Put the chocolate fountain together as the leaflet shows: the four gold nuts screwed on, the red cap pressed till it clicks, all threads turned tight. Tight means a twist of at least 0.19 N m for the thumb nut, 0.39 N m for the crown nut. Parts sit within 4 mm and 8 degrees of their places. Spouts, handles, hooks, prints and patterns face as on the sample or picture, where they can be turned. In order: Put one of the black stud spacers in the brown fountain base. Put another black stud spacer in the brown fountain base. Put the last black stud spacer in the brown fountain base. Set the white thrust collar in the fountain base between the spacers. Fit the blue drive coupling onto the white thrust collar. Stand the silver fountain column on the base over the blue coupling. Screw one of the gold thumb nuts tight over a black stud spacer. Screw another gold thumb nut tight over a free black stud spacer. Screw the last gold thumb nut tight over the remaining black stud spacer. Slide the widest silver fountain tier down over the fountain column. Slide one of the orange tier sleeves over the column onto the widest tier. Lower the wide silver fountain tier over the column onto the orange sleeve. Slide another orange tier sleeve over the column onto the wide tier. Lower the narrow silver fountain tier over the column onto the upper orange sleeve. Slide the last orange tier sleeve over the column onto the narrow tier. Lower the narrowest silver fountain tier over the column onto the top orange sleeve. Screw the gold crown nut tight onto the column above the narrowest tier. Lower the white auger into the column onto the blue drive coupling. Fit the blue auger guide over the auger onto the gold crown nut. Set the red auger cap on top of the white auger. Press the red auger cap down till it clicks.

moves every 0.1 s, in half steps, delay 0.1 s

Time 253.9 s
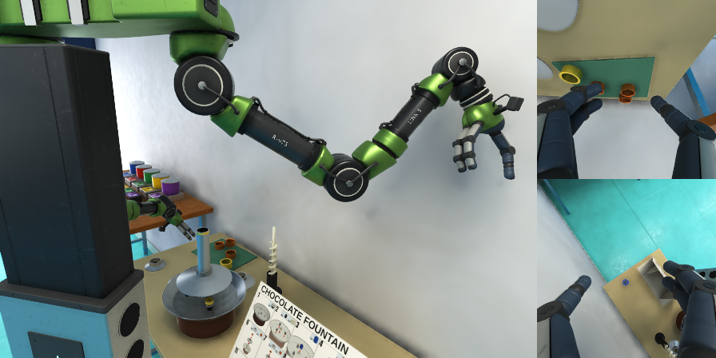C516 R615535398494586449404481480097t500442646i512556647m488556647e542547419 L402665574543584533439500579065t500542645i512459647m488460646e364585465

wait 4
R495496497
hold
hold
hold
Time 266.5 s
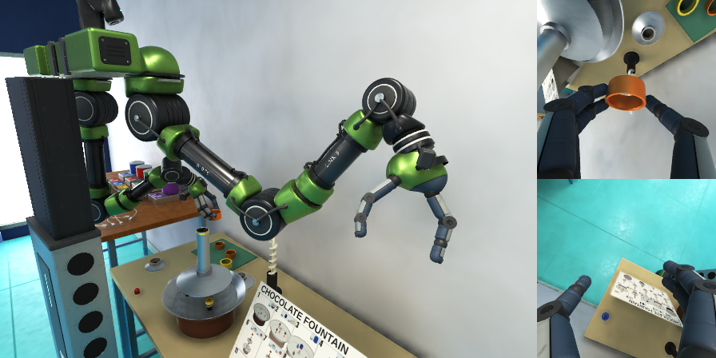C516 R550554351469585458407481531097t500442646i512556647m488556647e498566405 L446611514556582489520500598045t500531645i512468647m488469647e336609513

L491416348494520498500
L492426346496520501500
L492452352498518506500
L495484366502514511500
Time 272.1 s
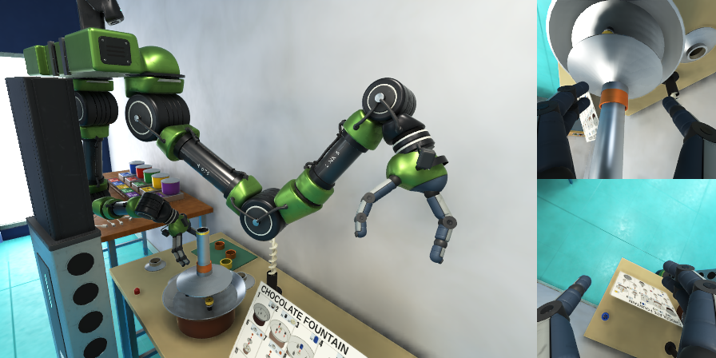C516 R549554351469585458407481531097t500442646i512556647m488556647e498566405 L431641488550585481541497591099t500559646i512442647m488442647e322606525

L420580616508498503500
L426584616508496503500
L433590616508492501500
L440594612506490500500
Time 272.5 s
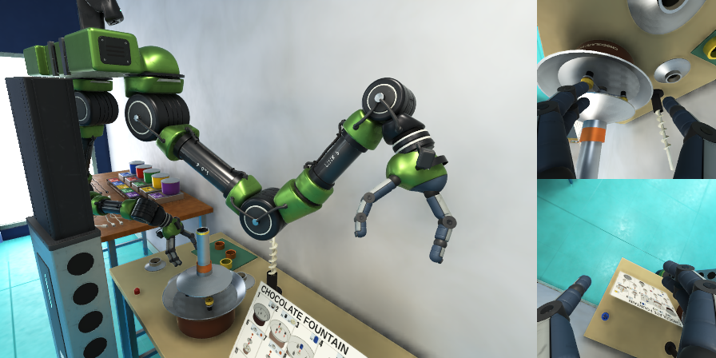C516 R550554351469585458407481531097t500442646i512556647m488556647e498566405 L421652504549586483541495591099t500559646i512442647m488442647e303599526

L447598606506488500500
L456600593504488499500
L464598576504488501500
L477586551
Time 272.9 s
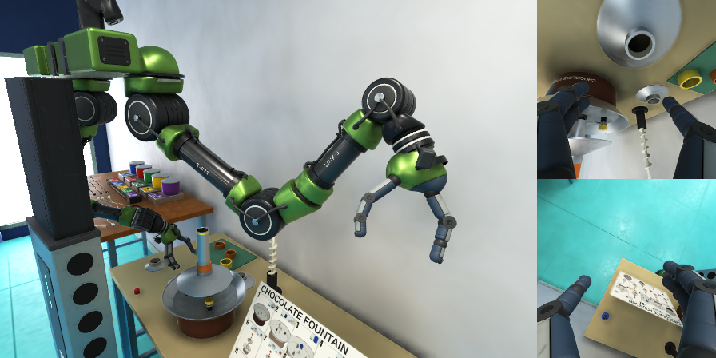C516 R549554350469585458407481531097t500442646i512556647m488556647e498566405 L411669523549586489536492593099t500559646i512442647m488442647e295596512

L487568531
L493544514
hold
hold
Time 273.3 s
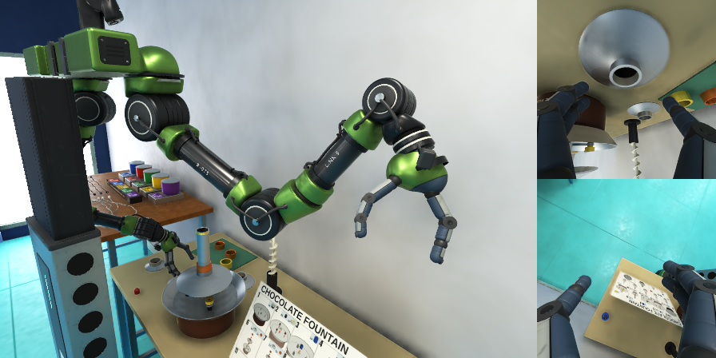C516 R550554350469585458407481531097t500442646i512556647m488556647e498566405 L408680529549587491533491594099t500559646i512442647m488442647e298597505

hold
hold
L498512499
L498528499
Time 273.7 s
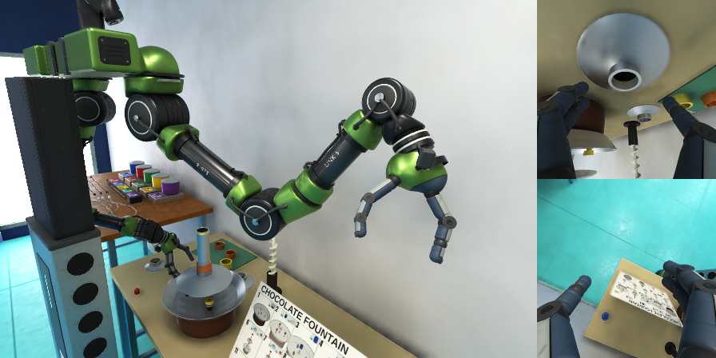C516 R549554350469585458407481531097t500442646i512556647m488556647e498566405 L408682530549587491533491594099t500559646i512442647m488442647e298597505

L498544499
L500554500
L498550499
L500542500
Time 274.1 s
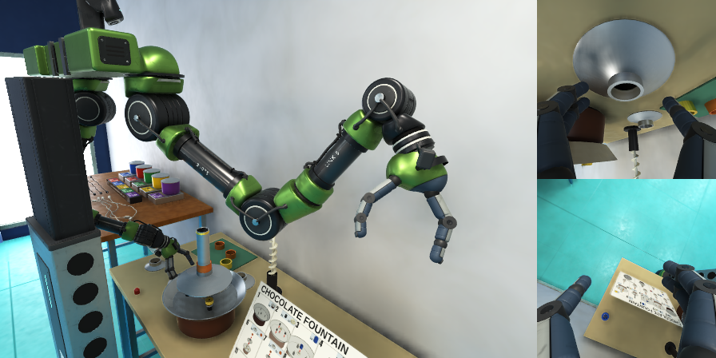C516 R550554350469585458407481531097t500442646i512556647m488556647e498566405 L408687529549587491533491594099t500559646i512442647m488442647e300599505

L497526501
L497514501
hold
hold
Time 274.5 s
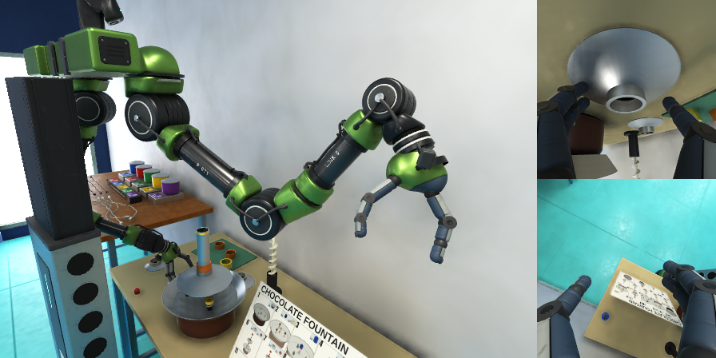C516 R550554351469585458407481531097t500442646i512556647m488556647e498566405 L408692529549587491533491594099t500559646i512442647m488442647e303600506

hold
Lt500490500m500508500
Lt500477501m500516501
Lt500481502
Lt500482501m500516500
